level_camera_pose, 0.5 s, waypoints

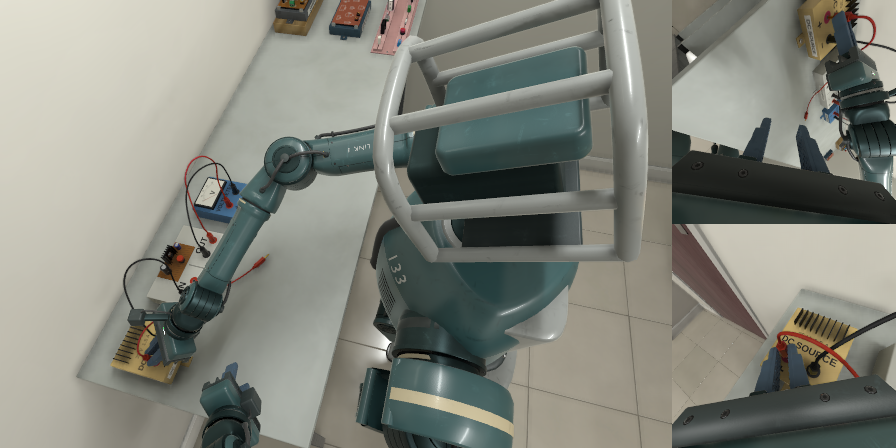R -424 828 183, -67 67 -31, -43 -1 90, 12. L -220 757 123, -18 75 64, -37 -65 66, 36. Base. Camera 909, -5 86 51, 100 5 0
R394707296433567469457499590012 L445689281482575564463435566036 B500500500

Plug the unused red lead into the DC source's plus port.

R394710296433567469457499590000
